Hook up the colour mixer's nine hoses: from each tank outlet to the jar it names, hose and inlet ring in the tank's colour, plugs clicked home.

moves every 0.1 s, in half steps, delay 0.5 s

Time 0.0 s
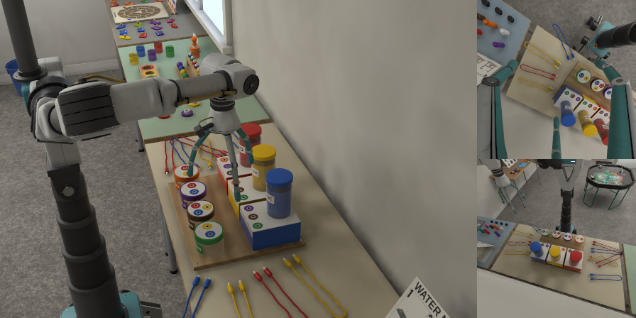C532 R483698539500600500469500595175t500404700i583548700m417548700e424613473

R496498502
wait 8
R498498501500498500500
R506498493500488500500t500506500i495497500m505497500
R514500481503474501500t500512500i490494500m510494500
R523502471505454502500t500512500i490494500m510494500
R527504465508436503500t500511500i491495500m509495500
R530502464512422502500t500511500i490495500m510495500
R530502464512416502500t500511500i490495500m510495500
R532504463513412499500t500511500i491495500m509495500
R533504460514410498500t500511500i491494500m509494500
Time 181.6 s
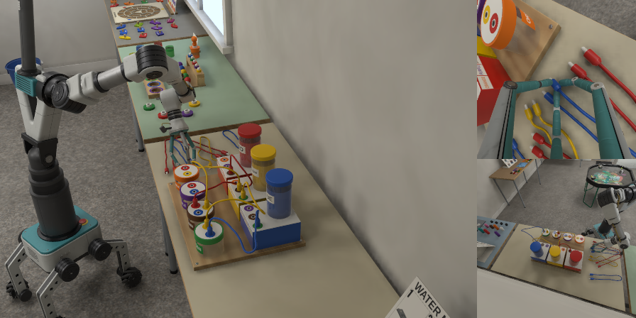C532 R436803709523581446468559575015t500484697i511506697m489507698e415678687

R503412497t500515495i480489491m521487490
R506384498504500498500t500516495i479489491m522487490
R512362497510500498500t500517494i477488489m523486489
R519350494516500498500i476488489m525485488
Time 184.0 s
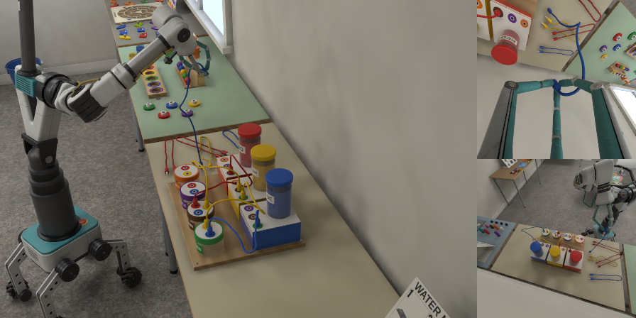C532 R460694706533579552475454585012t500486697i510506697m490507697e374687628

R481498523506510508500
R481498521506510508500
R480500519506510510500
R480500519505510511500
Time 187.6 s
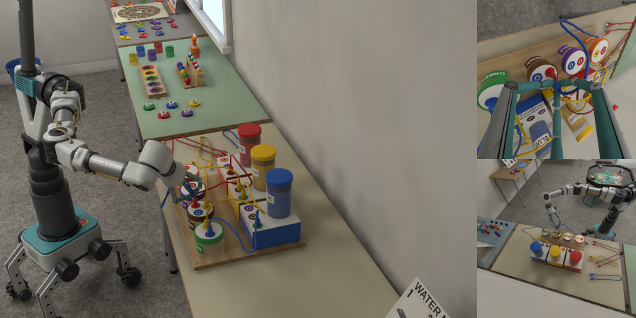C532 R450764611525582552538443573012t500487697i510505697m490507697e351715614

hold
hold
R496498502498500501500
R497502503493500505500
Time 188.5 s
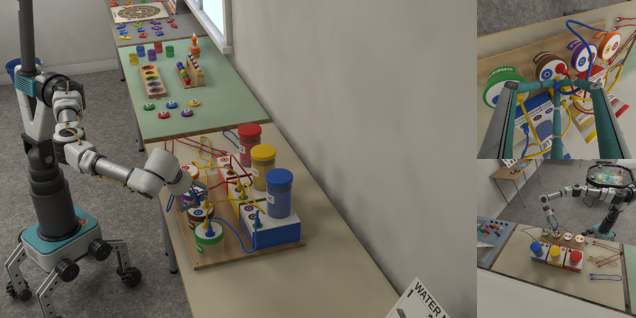C532 R454768608525583550539444573012t500487697i510505697m490507697e356716615

R499512503498500501500
R496510502
R496510502
R496510502
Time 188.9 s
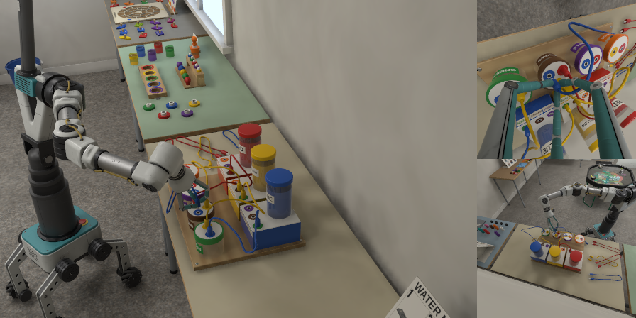C532 R454770608521588543541453578012t500487697i510505697m490507697e357712615

R498510501
R498510501
R497512499
R497514499
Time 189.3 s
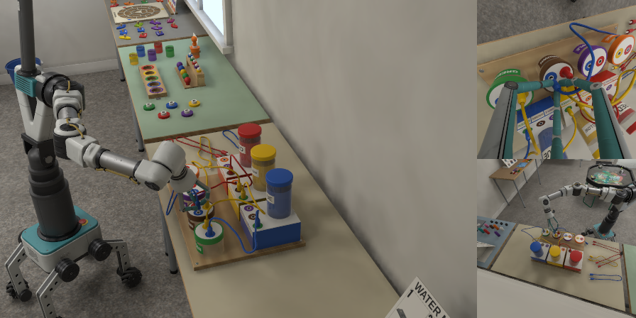C532 R454772608519589540542455579012t500487697i510505697m490507697e357712616

R497514499
R497514499
R498510501
Rt500520493m529480485
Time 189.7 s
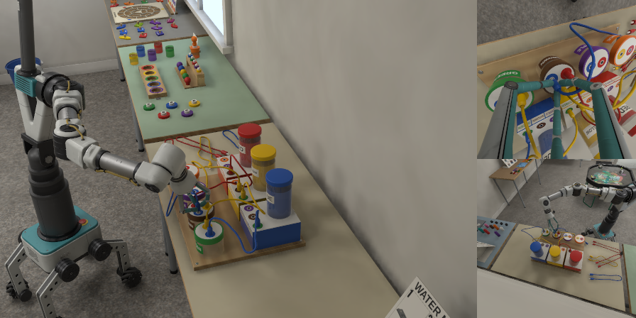C532 R454774608519589541542455579012t500487696i510506697m490507697e357713615

hold
hold
R498504501t500514495i479487490m521486490
R497496503496500502500t500504499i494496498m506496498
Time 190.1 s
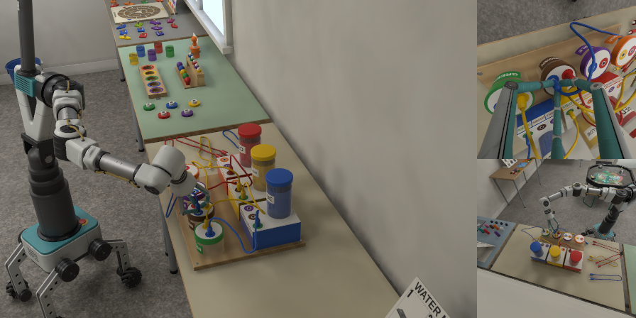C532 R454775608519589541542455579012t500488696i510506697m490508697e357714615

R500486506479500511500t500499500i501500500m499500500e514474507
R503478512458500520500
R507470517444500528500
R506466519441500529500t500497502i499500500m500498500
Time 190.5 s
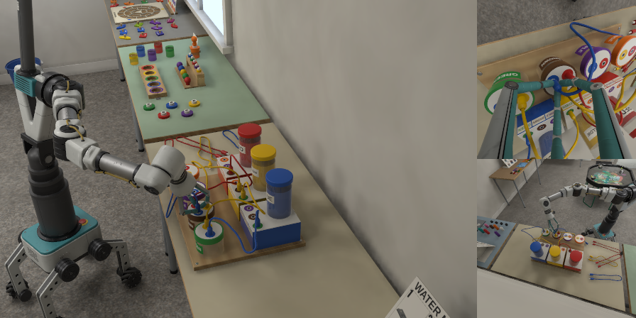C532 R454776608520589541542455579012t500488696i510506697m490508697e357714615

R504472516453500522500t500503500i491495497m508494497
R502482510469500515500t500509498i485492495m514490495
R499492503485500506500t500514496i482490493m518489493
Rt500506499i490495497m510495497
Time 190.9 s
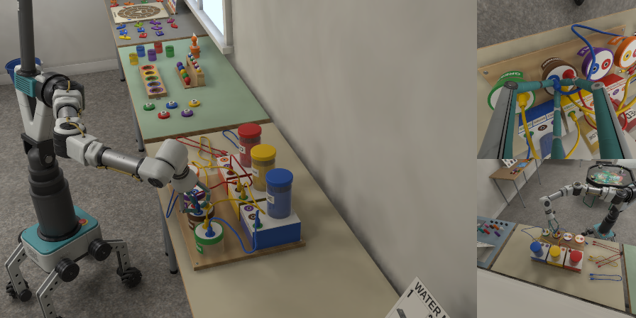C532 R454775607515594531544465583016t500486697i512507698m488509698e358709616

Rt500499501i496499500m504499500
hold
Rt500501500i495499499m505499499
hold
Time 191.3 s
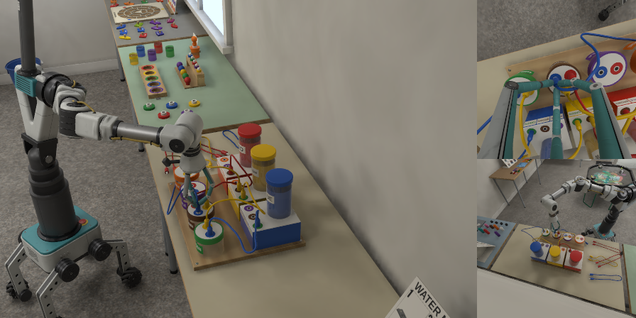C532 R454771608501600503547497588006t500489697i508503696m493504696e363696620

R496498502m505498498
Ri494498498
hold
hold
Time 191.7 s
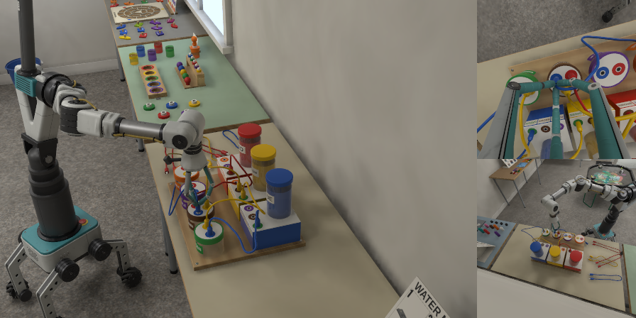C532 R454771608500600500547500589004t500490697i508503698m493503698e364695621

R497504499
R497512499
R497520497
R497526497m506498499
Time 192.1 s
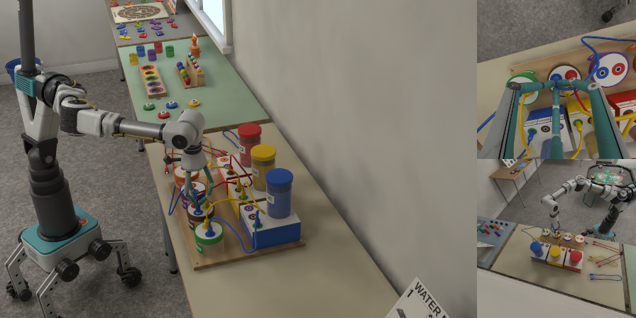C532 R454771608500600500547500589004t500491697i508503698m493503698e364695621

R497532497
R498534496
R498534496t500502500
R500530496499500503500
hold
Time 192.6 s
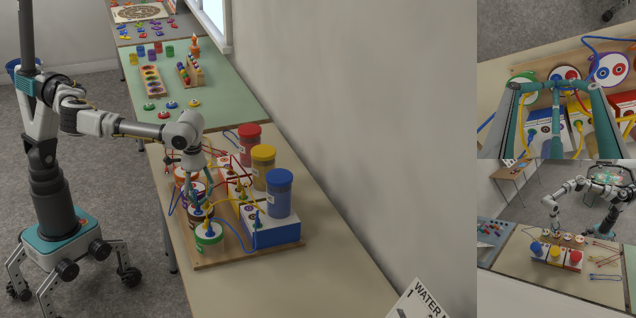C532 R454771608501600500547499588004t500491697i507503697m493503697e364695621

R498524496
hold
hold
R497508499
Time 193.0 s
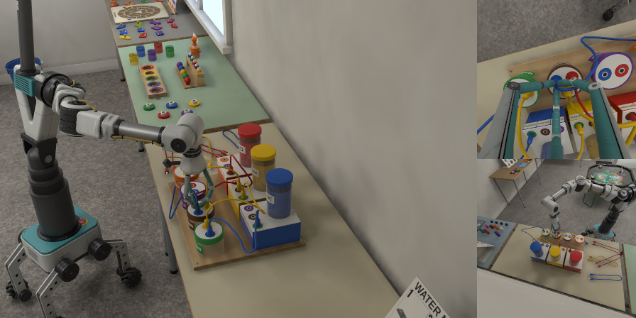C532 R454773608501600501547499588007t500490697i509504697m492504698e364696621

R498492501
R498482501i493497499
R497476503m506496498
R496474502t500499500i497499499m502499499
R494470502t500496501i501502500m496502500
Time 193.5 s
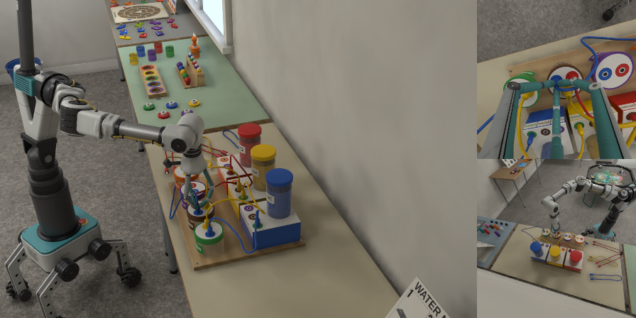C532 R454773608501600500547499588007t500490697i509504697m492505697e365696621

R494454502t500489502i510507501m488507501
R494436502t500484502i515510501m483510502
R496412502t500483501i520512500m483510501e515482511
R496388502i517510499e520474516
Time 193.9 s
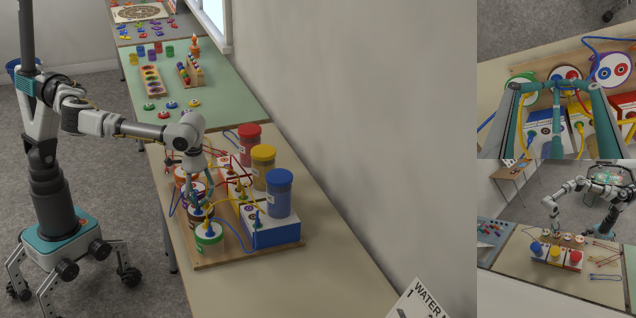C532 R455772608500600500547500588004t500491697i509504698m494503698e365695621

R496368502i508505500m495503500e525464524
R496354502i499499500e531454533
R496348502i495497500
R495350509499496498500t500503500i499499500m502499500
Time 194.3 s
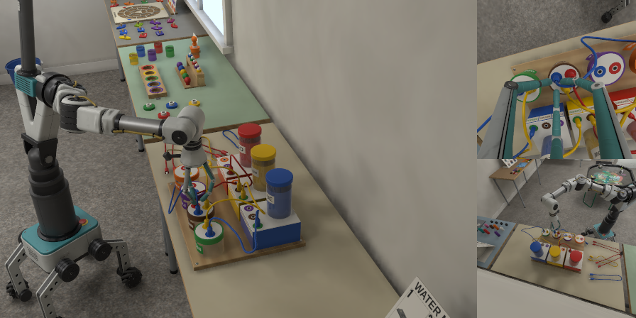C532 R454767608500600500547500588020t500483699i514508699m487508699e364692622

R482376536494472496500t500508500i496498500m507496500
R469408567488444492500t500510500i492496500m509495500
R460442590483422490500t500505500i490494500m504498500
R454462597481412491500i496498500
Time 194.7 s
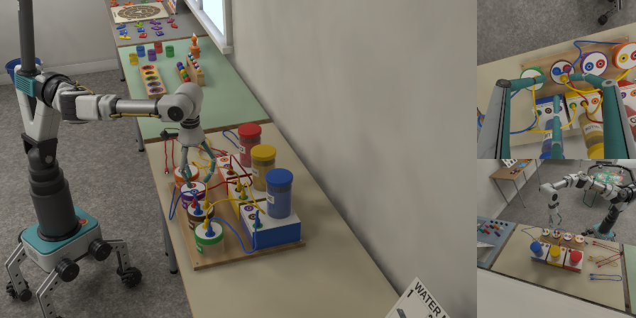C532 R454745608500600500547500588053t500469699i532518699m473515699e366685625

R453476604479410491500t500506498i495497498m507496498e438498480
R452482609478410494500t500502500i499499500m502499500e447504481
R451486611474410496500t500504499i495497499m504497499e455504486
R450486614471410499500t500509497i486492496m512493496e465500493
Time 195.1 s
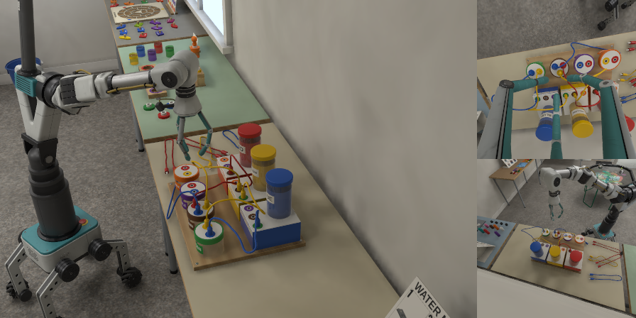C532 R453725611501600498539501592043t500474699i528516699m477513699e364675630

R450488614470410502500t500499501i501501501m499500501
R451490611469412504500i503502502m496503502
R455492599469418504500m492505503
R459494589470426506500i502501501
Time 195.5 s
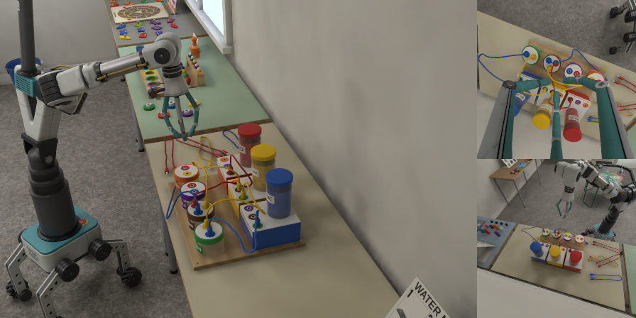C532 R446718630512599487483514597026t500482698i519511698m484509698e351672627

R466494575474440506500
R470494564479452507500
R478496550484466504500
R481496538490478502500
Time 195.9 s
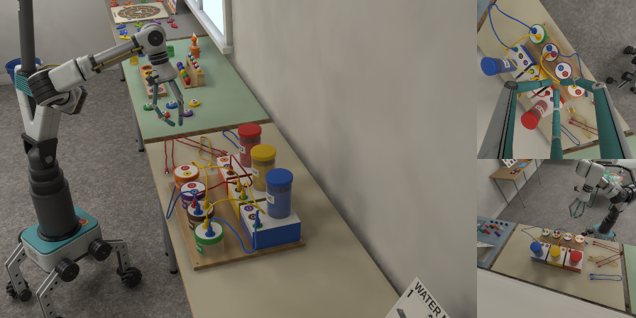C532 R438716648521595478436530571023t500482699i516509699m485508699e345671626

R488496524
R493496514
hold
R496498502
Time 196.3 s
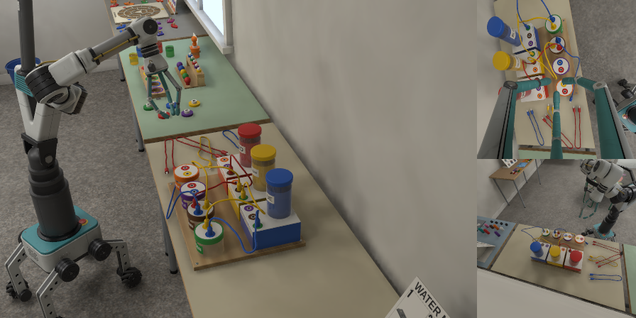C532 R433715662528592472414537536027t500480700i517510700m483510699e344668627

R496498500
hold
hold
hold
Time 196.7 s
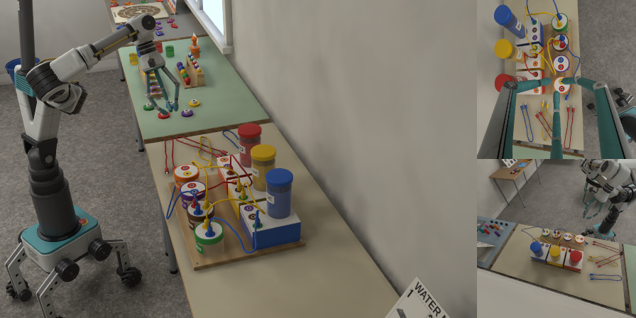C532 R431714667530591470411538525027t500480700i517510700m483510699e345667628

hold
B500499499
B501492490
B502479474
B503464457
B503453444
B502448437
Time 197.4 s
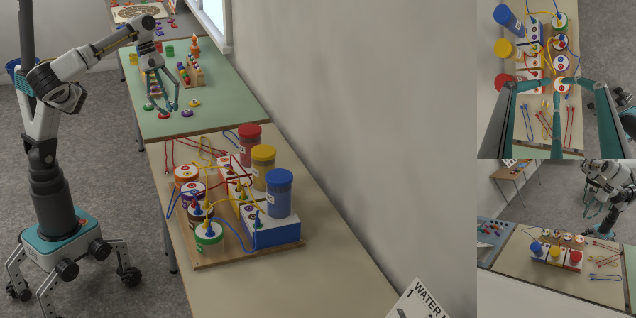C532 R431715667530591471411537526027t500480700i517510700m483510699e345667628

B502449436
B502455443
B502466456
B501480473
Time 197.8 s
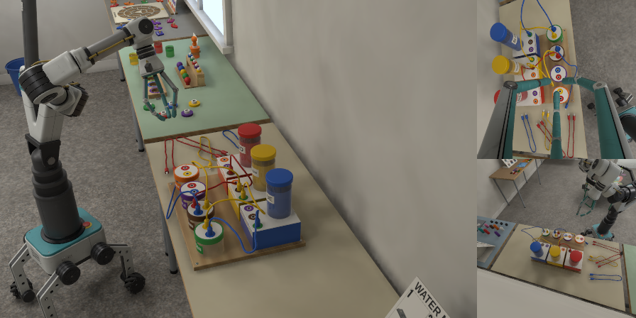C532 R432714649527590467414538533027t500480700i517510700m483510699e344668619

hold
hold
hold
hold
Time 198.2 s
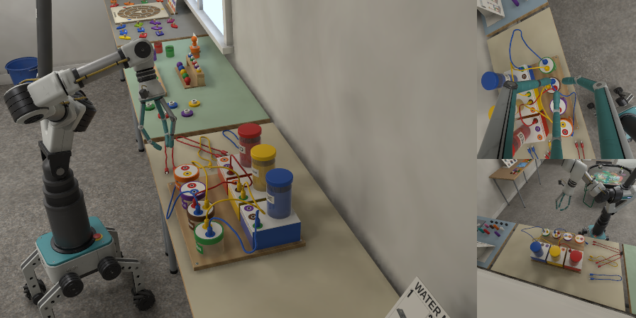C532 R433716606521591465421537548027t500480700i517510700m483510699e340668595

hold
hold
hold
hold
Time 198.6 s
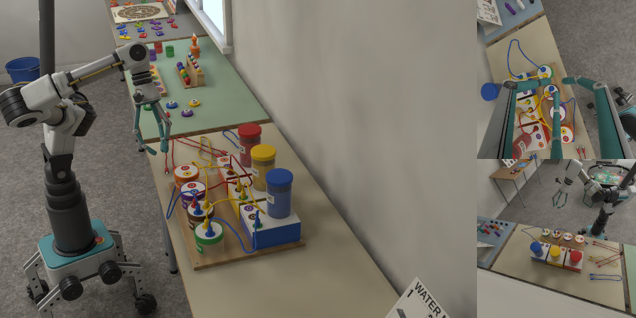C532 R430714602520591463422538550027t500480700i517510700m483510699e337666590

hold
hold
hold
hold
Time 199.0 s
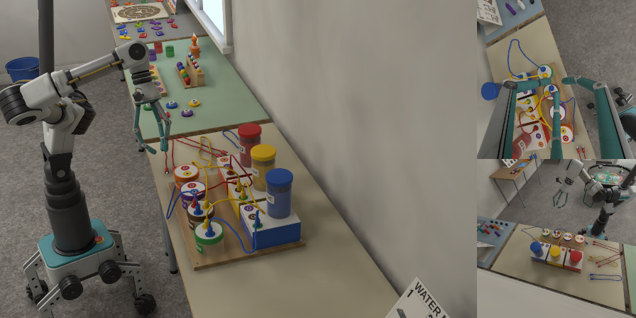C532 R431714602520591463422538550027t500480700i517510700m483510699e338667590

R488486514499492503500t500503500i498499500m501499500
R480478526496484506500t500506500i495497500m504497500
R472482542491464515500
R468494552485444521500t500504500i496497500m504498500
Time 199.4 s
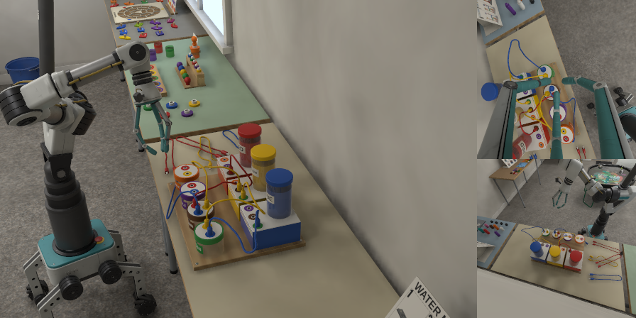C532 R431715601520591463422537551027t500480700i517510700m483510699e338667590

R467508557480428530500t500504499i496498499m504498499
R470516558477420533500t500510497i489494496m511494496
R474520556478416535500t500500499i499500500m501499500
R477522555479416537500t500497501i502501501
